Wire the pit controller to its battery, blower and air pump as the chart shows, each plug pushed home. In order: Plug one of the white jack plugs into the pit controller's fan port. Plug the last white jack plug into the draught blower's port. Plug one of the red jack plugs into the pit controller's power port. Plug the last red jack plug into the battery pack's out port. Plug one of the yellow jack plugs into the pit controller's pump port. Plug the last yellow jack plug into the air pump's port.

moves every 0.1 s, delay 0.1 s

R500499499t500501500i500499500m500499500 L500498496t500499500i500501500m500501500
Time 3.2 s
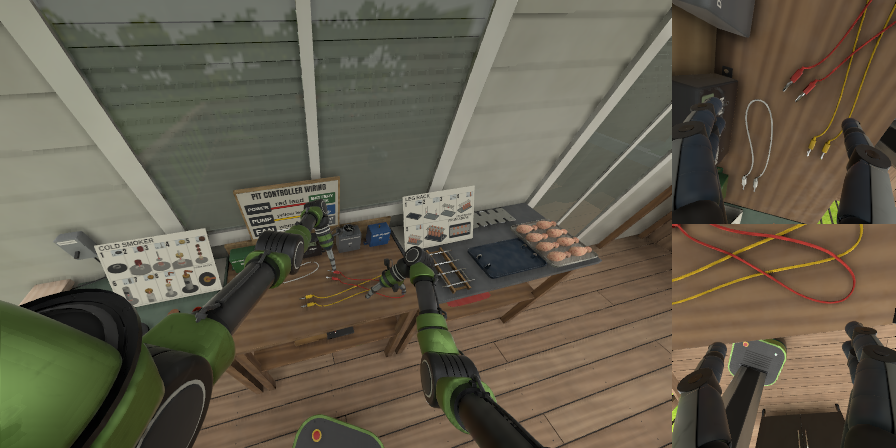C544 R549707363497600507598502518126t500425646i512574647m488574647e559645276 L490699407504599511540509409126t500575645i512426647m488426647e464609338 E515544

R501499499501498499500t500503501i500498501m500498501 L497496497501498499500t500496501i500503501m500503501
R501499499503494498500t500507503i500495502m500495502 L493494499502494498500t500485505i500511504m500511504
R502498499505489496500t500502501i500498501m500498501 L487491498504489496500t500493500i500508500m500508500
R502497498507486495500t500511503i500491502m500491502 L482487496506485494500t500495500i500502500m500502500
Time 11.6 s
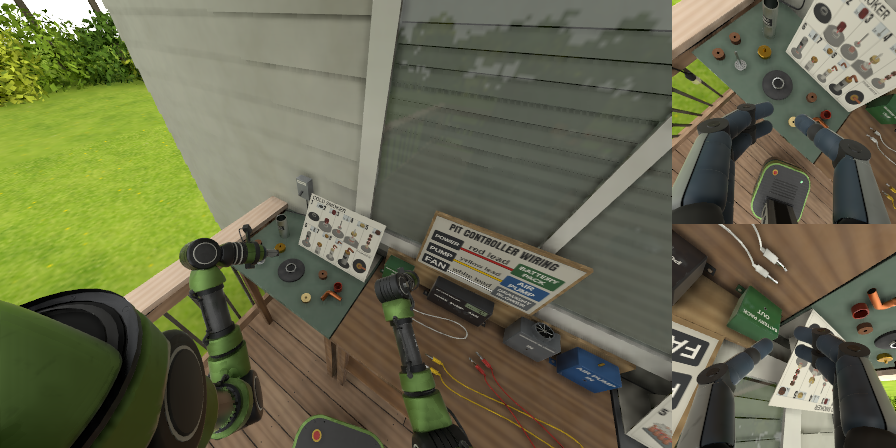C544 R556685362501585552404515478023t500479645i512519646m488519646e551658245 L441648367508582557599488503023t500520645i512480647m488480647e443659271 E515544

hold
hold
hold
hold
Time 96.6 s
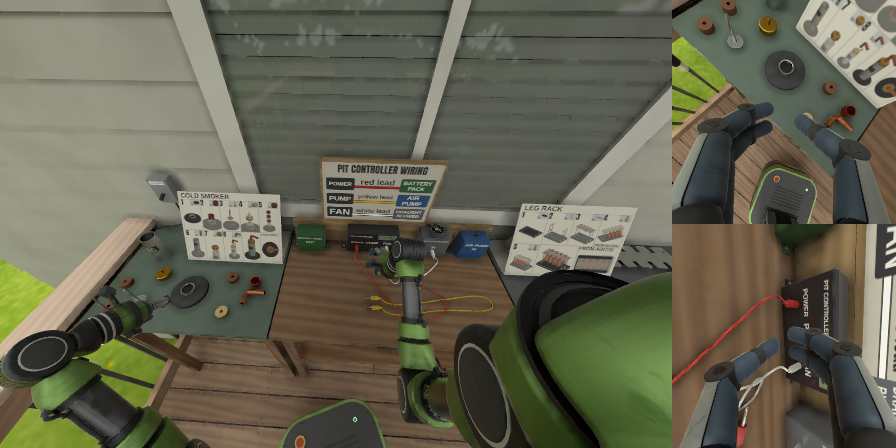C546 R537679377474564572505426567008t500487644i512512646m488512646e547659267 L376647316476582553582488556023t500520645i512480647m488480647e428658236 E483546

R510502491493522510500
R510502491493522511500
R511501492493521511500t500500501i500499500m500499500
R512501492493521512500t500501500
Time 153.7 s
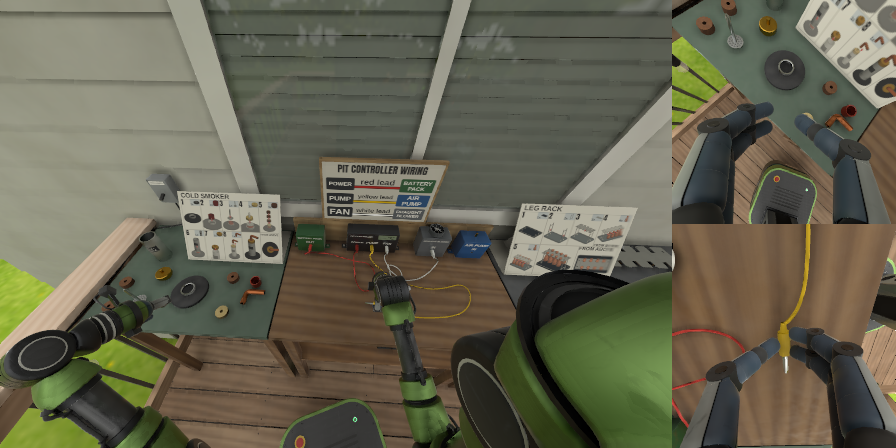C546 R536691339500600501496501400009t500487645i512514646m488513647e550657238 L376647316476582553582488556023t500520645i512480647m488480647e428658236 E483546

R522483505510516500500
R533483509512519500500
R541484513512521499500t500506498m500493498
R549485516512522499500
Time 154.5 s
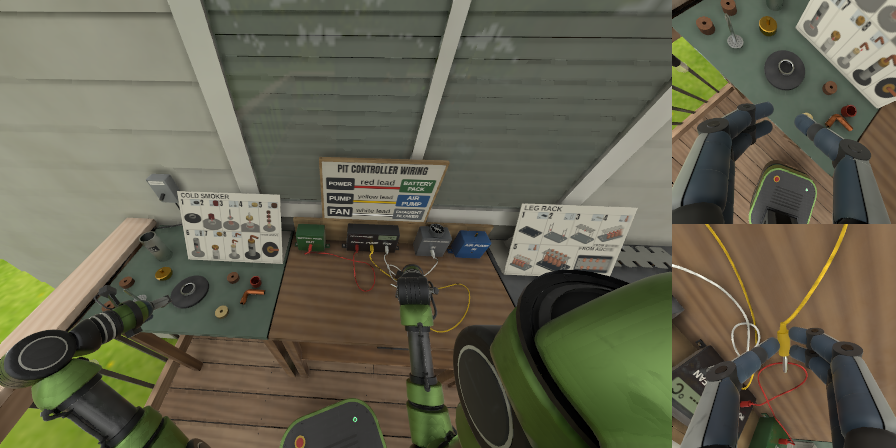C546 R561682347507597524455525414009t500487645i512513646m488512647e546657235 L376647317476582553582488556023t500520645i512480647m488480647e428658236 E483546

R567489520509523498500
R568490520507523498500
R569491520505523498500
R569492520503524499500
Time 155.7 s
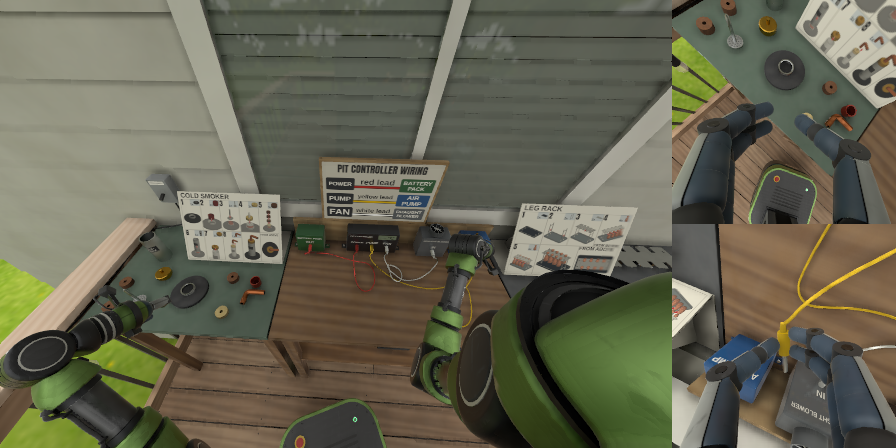C546 R628677367527595516408530474009t500487645i512513646m488512647e557656278 L376647316476582553582488556023t500520645i512480647m488480647e428658236 E483546

R543525526494522502500
R532529526495519502500
R521528524495516502500
R512522520497512501500
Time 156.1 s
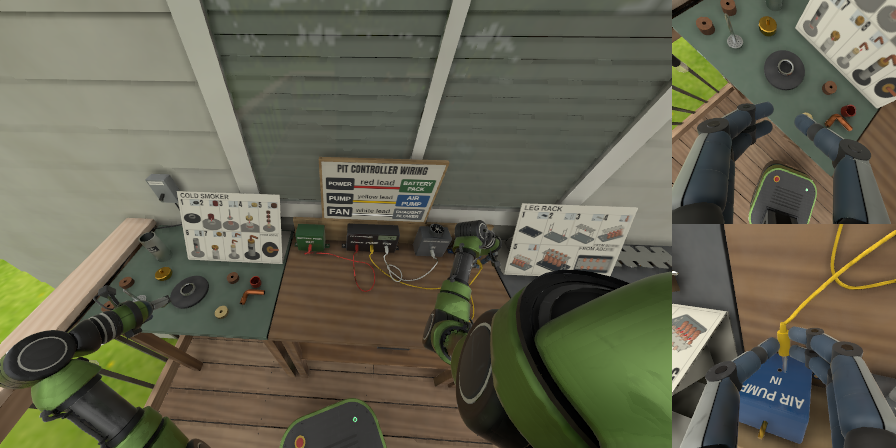C546 R643687376526597502403526497009t500487645i512513646m488512647e570646299 L376647316476582553582488556023t500520645i512480647m488480647e428658236 E483546

R506515515498509501500
R502508509
hold
R500500500500501500500
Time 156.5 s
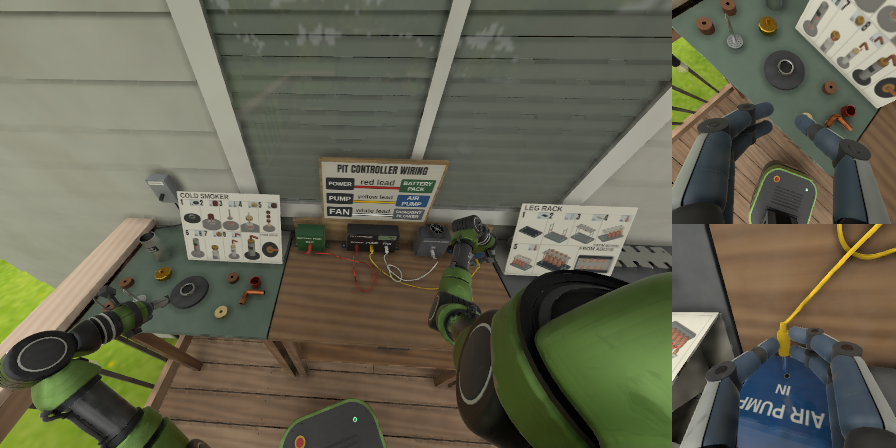C546 R645691380525597498403525504009t500487645i512513646m488512647e573641305 L376647316476582553582488556023t500520645i512480647m488480647e428658235 E483546

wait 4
R499499499
hold
R498499499
hold
hold
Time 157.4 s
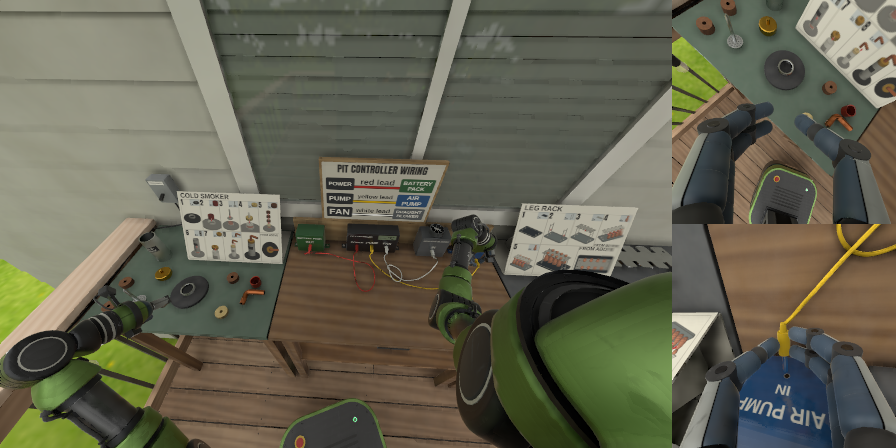C546 R644691380525597498403525505009t500487645i512513646m488512647e573641306 L376647316476582553582488556023t500520645i512480647m488480647e428658236 E483546

hold
R500499499499500500500m500493497
R500499500t500508497i500493497m500492497
R500499503499501500500t500509497
R499500506
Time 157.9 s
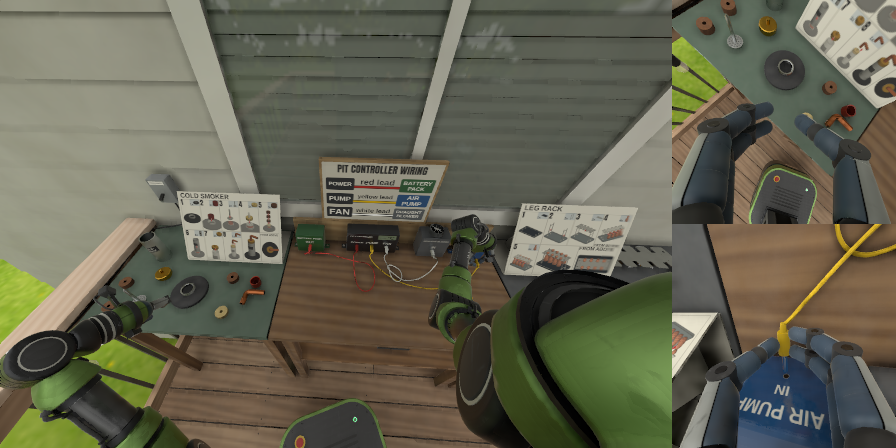C546 R644691380525597497403525505008t500487645i512513646m488512647e573641307 L376647316476582553582488556023t500520645i512480647m488480647e428658236 E483546

R500499509
R500499510500500500500
R500498510
R500499509
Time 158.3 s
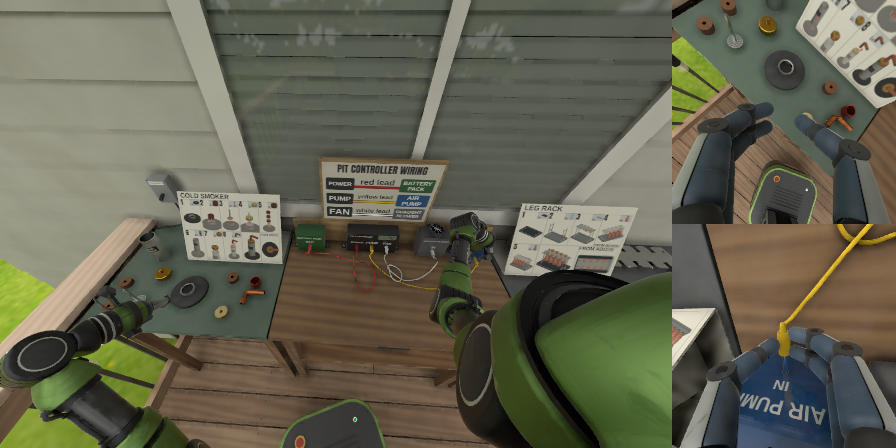C546 R644691383525597496403525505008t500487645i512513646m488512647e574639309 L376647316476582553582488556023t500520645i512480647m488480647e428658236 E483546

hold
hold
hold
hold
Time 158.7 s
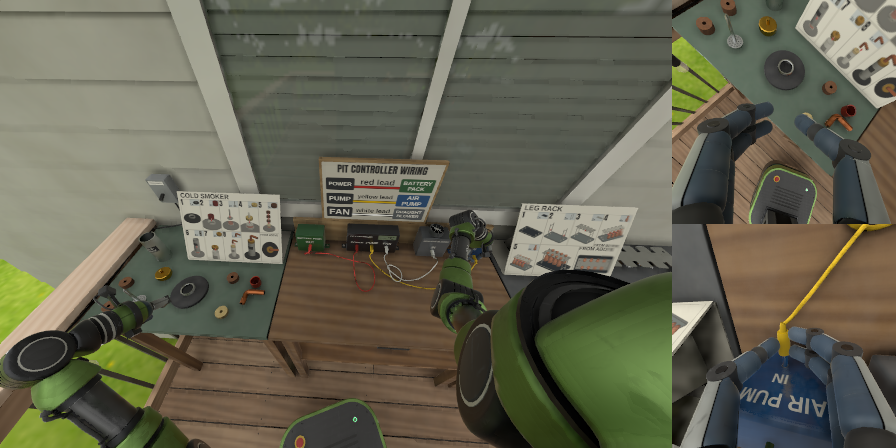C546 R645691385525597496403525505008t500487645i512513646m488512647e574637311 L376647316476581553582488556023t500520645i512480647m488480647e428658236 E483546

Rt500504499i500496499m500496499
Rt500501500i500499500m500499500
Rt500499500i500502500m500502500
Rt500497500i500503500m500503500
Rt500496500i500504500m500504500
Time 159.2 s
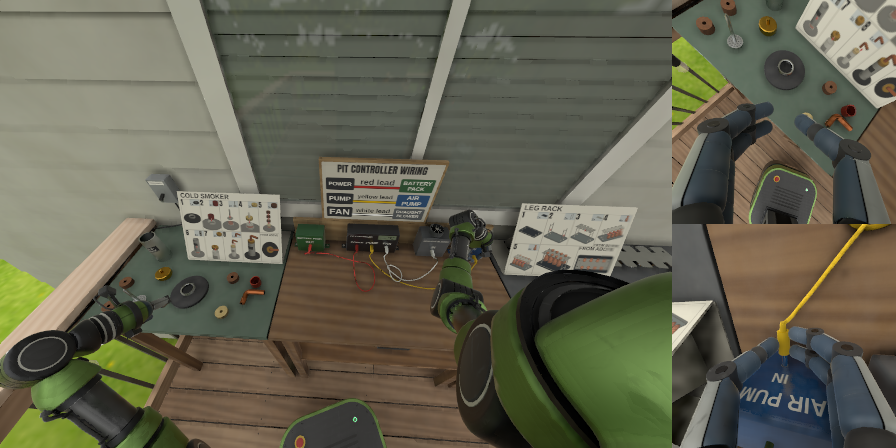C546 R645691385525597497403525505011t500486646i512514646m488513647e574637311 L376647316476582553582488556023t500520645i512480647m488480647e428658236 E483546

R499499499t500494500i500506500m500506500
Ri500504500
hold
hold
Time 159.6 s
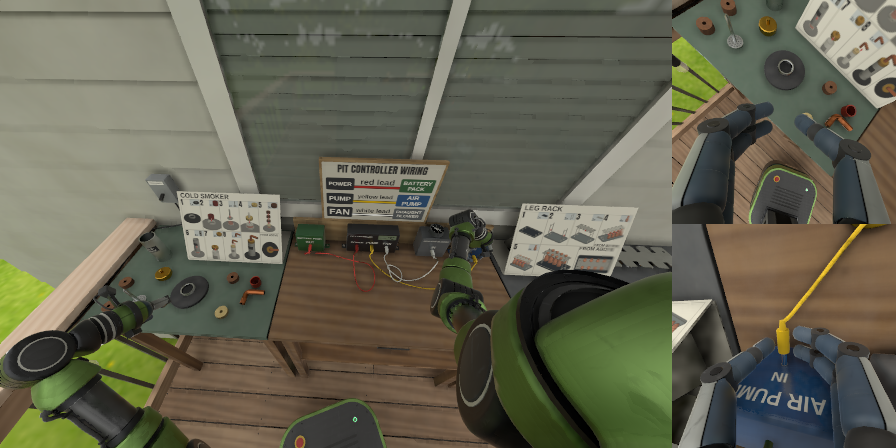C546 R645691385525597497403525505022t500480646i512519646m488519647e574637311 L376647316476582553582488556023t500520645i512480647m488480647e428658236 E483546

hold
R500500496
R500501490
R500502488t500506499i500496500m500494499
R500501490
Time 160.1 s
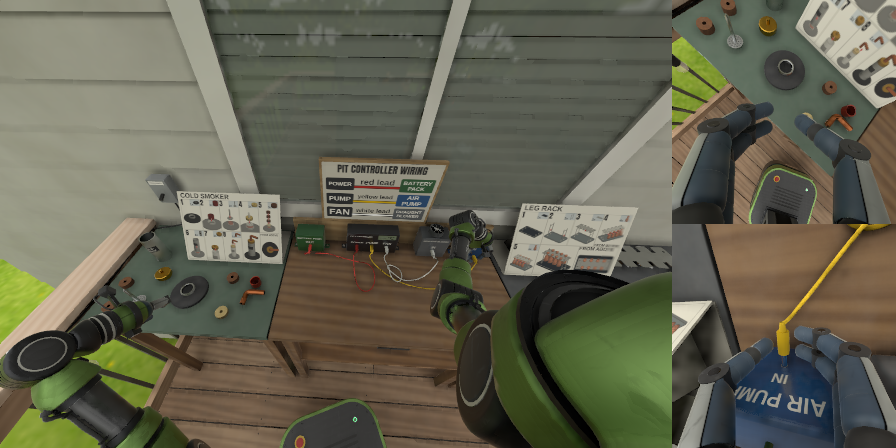C546 R645692384525597496403525505023t500479646i512520646m488520647e574638309 L376647316476582553582488556023t500520645i512480647m488480647e428658235 E483546

Rt500506500i500496501m500494500
Rt500505500i500496500m500495500
Rt500504500i500495500m500496500
Rt500500499i500494500m500498500
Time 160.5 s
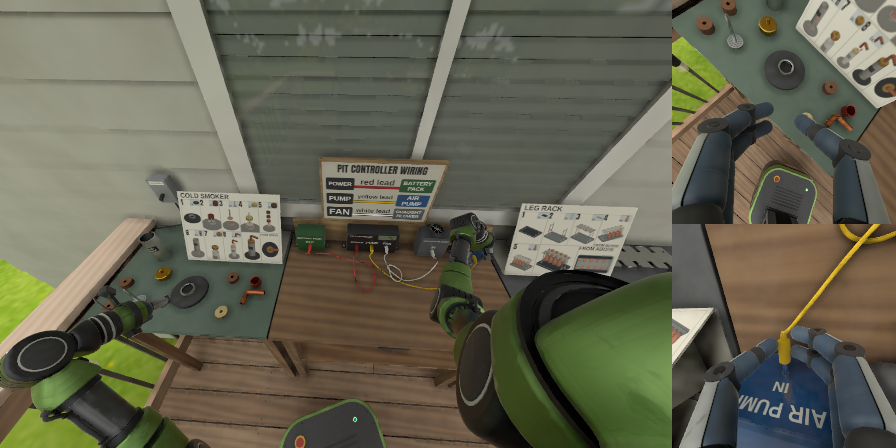C546 R645692383525597497403525505012t500486646i512515647m488513647e574639309 L376647316476582553582488556023t500520645i512480647m488480647e428658236 E483546

Rt500499500i500494500m500500499
Ri500493499
Ri500492499
Ri500492499
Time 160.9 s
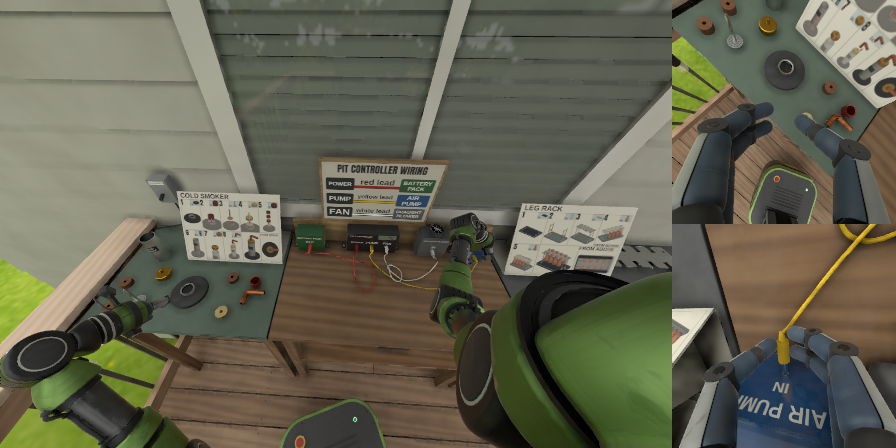C546 R645692383525597496403525505011t500484646i512511648m488513646e574639309 L376647316476582553582488556023t500520645i512480647m488480647e428658236 E483546

Ri500492499
Rt500502499i500492498m500501500
R500499501i500493498
R500499505t500513495i500488495m500493498
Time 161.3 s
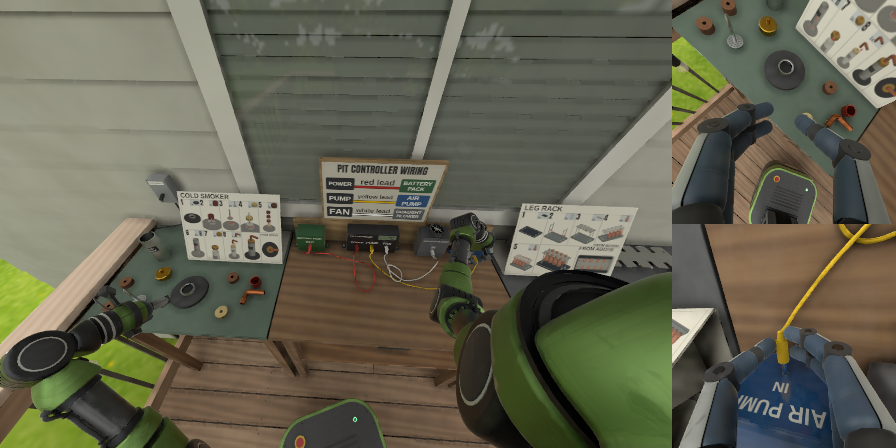C546 R645692383525597496403525505011t500483646i512508648m488513646e574639309 L376647316476582553582488556023t500520645i512480647m488480647e428658236 E483546

R500499508t500524489i500481490m500485494
R500499511t500530483i500475485m500479490
R500498512
hold
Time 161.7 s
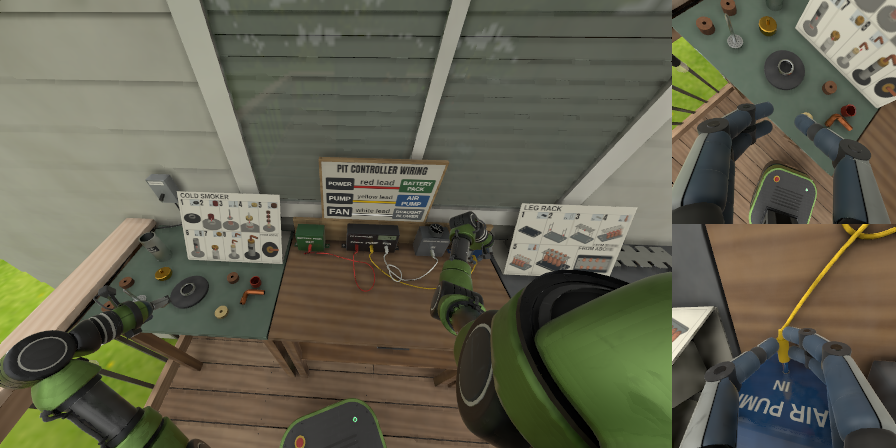C546 R645692385525597496403525505005t500487644i512507648m488511645e575636312 L376647316476581553582488556023t500520645i512480647m488480647e428658236 E483546

R499499506i500475486
Rt500526486
hold
hold
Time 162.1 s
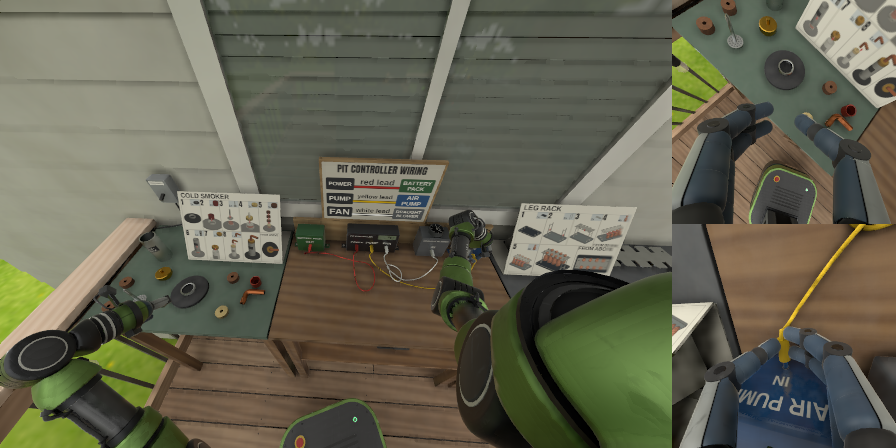C546 R645692386525597495403525506004t500488644i512508648m488511645e575636313 L376647317476581553582488556023t500520645i512480647m488480647e428658236 E483546

R500499508
R500499512
R500499516
R500499517
R500499514
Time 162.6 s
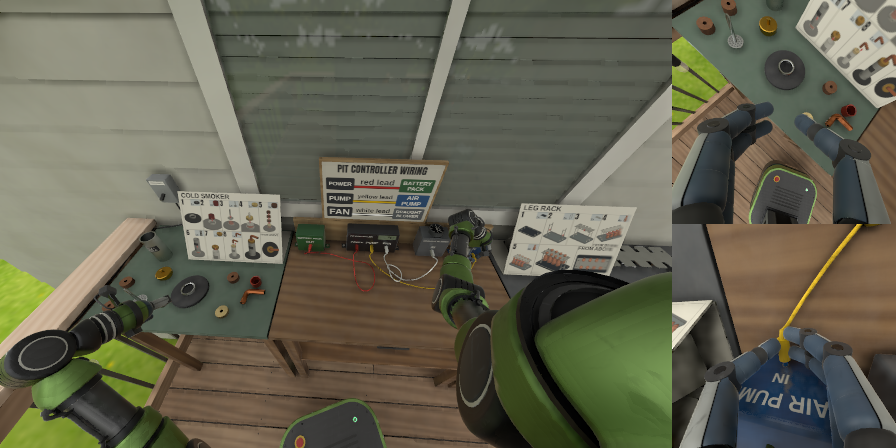C546 R645692388525597495403525506004t500488644i512508648m488511645e576634315 L376647317476581553582488556023t500520645i512480647m488480647e428658237 E483546

hold
hold
hold
hold
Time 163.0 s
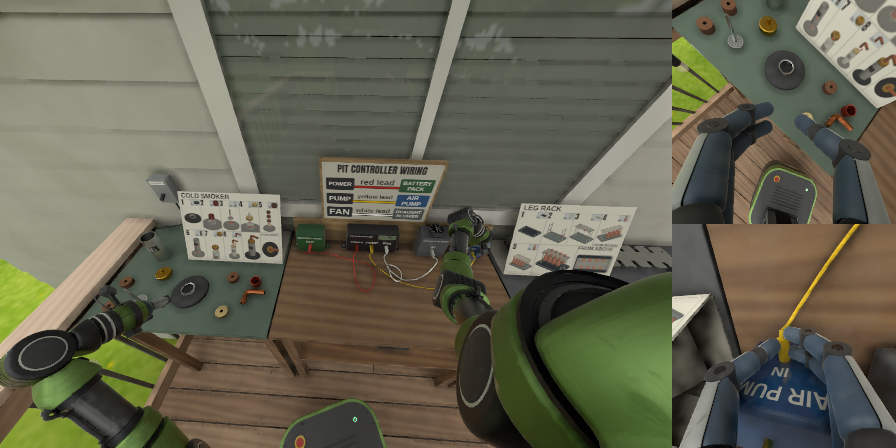C546 R645692389525597495403525505004t500488644i512508648m488511645e576633317 L376647317476581553582488556023t500520645i512480647m488480647e428658237 E483546

R499500502
R499500497t500525486m500481491
R499500496t500518491i500483490m500487494
Rt500503498i500499496m500499499
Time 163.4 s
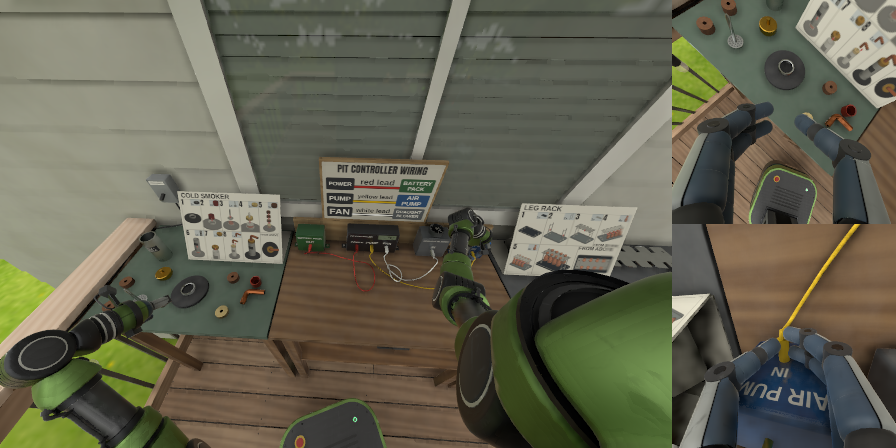C546 R645692388525597496403525505005t500488644i512508648m488511645e575634314 L376647317476582553582488556023t500520645i512480647m488480647e428658236 E483546

Rt500493502i500511499m500508501
Rt500491502i500512499m500509501
Rt500491502i500513500m500509501
Ri500506501m500504501
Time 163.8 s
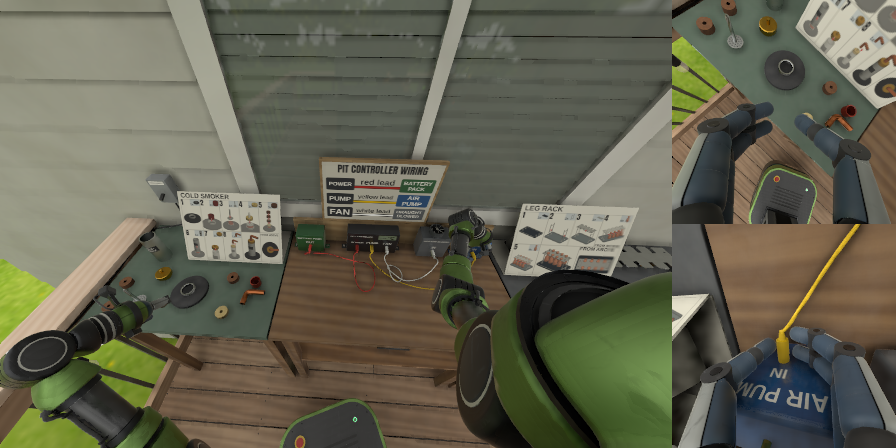C546 R645692387525597496403525505022t500480645i512519646m488519646e575635313 L376647316476582553582488556023t500520645i512480647m488480647e428658236 E483546

Rt500499500m500501500
Ri500499500
hold
Ri500499500
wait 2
R497490495
R495481490
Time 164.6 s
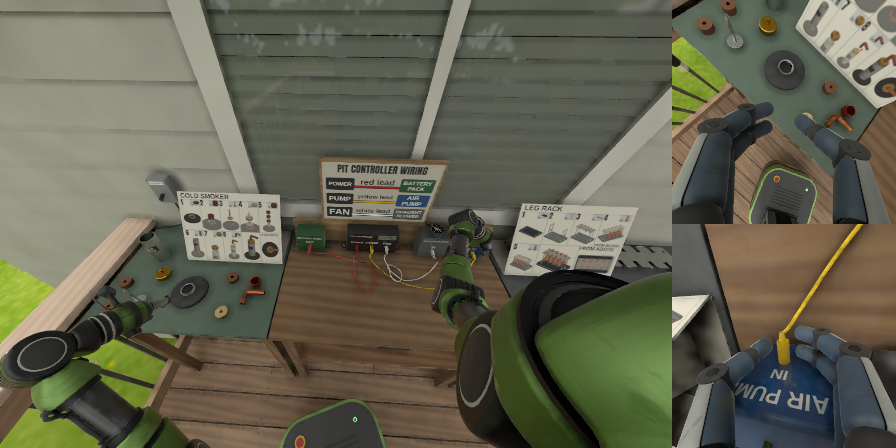C546 R645692387525597496403525505025t500478646i512520647m488520646e575635313 L376647316476582553582488556023t500520645i512480647m488480647e428658236 E483546

R492472483502500499500
R492468476505499498500
R494463466510499496500
R496460458515498495500
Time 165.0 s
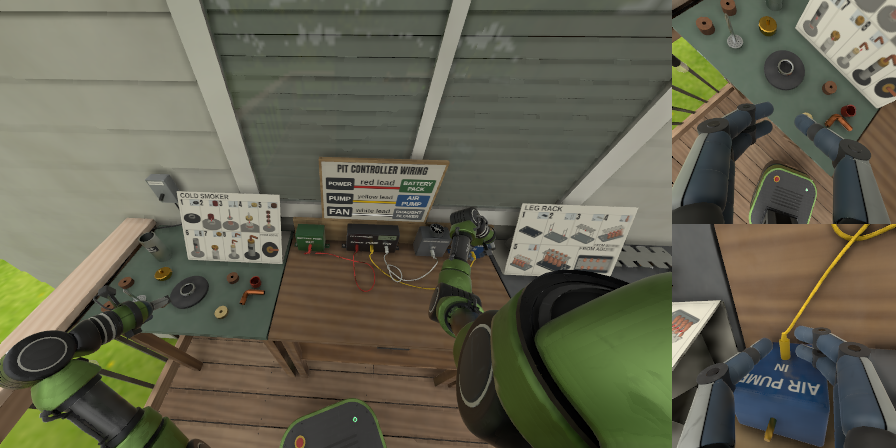C546 R643685383526597499404526505024t500478646i512520647m488520646e572640308 L376647316476582553582488556023t500520645i512480647m488480647e428658235 E483546

R498459452518498493500
R500460451520497493500
R501462451521497492500
R501464454521497492500
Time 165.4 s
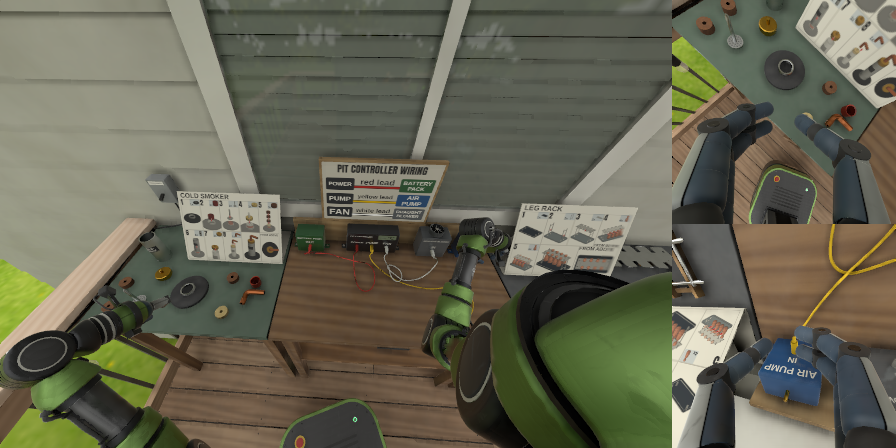C546 R642672370532593517405531508024t500478646i512520647m488520646e566651291 L376647316476582553582488556023t500520645i512480647m488480647e428658236 E483546

R500469460518498493500
R500475468514499495500
R500484479509499497500
hold
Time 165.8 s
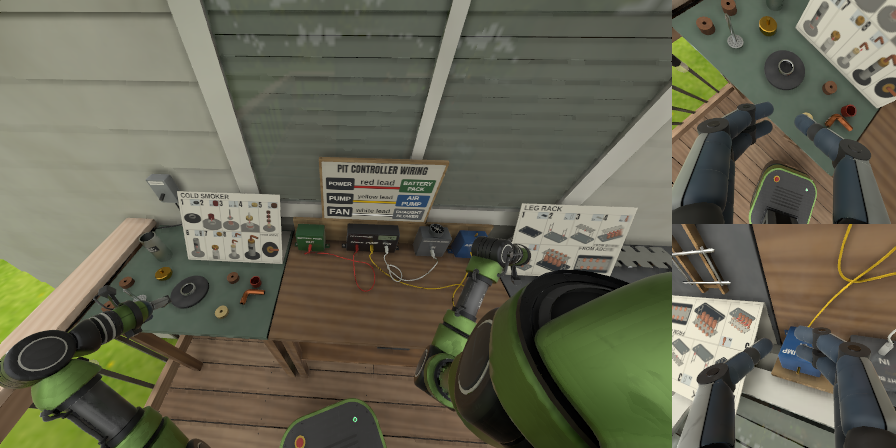C546 R642661357539584538408537513024t500478646i512520647m488520646e558657274 L376647316476582553582488556023t500520645i512480647m488480647e428658236 E483546

R500497496
hold
hold
hold
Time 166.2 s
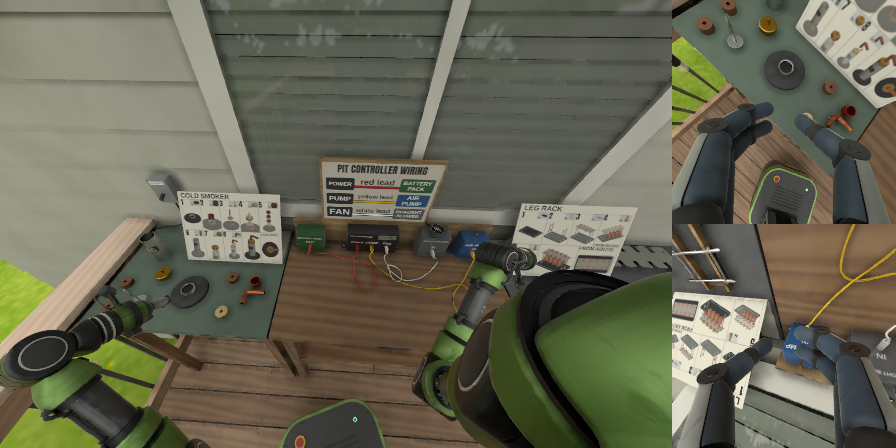C546 R642659355539583540408537514024t500478646i512520647m488520646e558657272 L376647316476582553582488556023t500520645i512480647m488480647e428658236 E483546

hold
hold
R501500499
hold
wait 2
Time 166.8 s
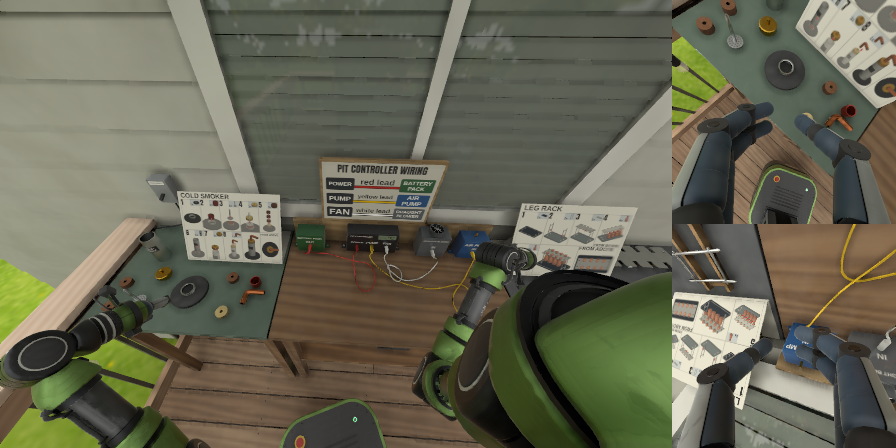C546 R643660355539583540408537514024t500478646i512520647m488520646e558657273 L376647316476582553582488556023t500520645i512480647m488480647e428658236 E483546

hold
hold
hold
hold
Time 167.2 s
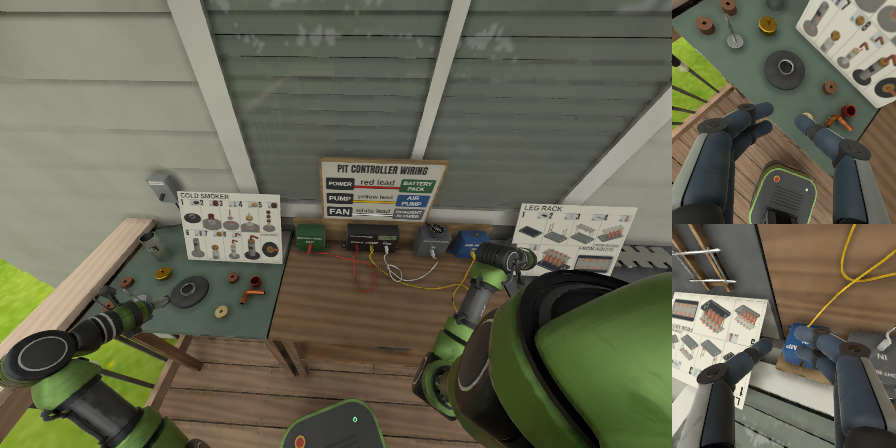C546 R643660355539583540408537514024t500478646i512520647m488520646e558657273 L376647316476582553582488556023t500520645i512480647m488480647e428658236 E483546

hold
hold
hold
hold
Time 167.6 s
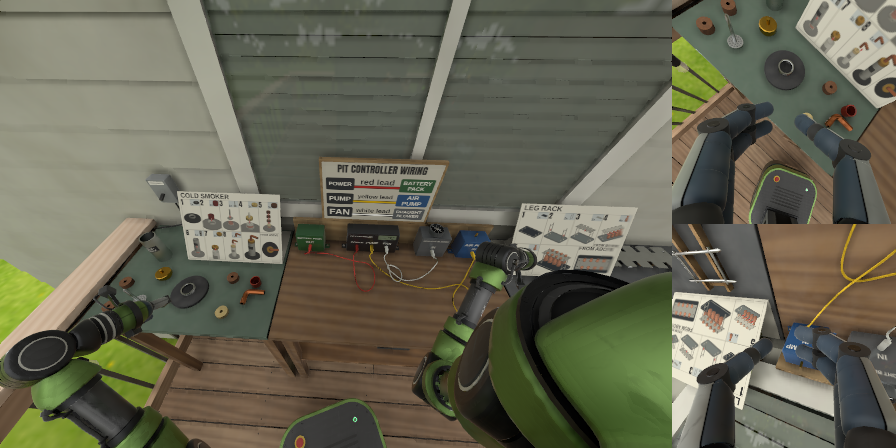C546 R643660355539583540408537514024t500478646i512520647m488520646e558657273 L376647316476582553582488556023t500520645i512480647m488480647e428658236 E483546

done
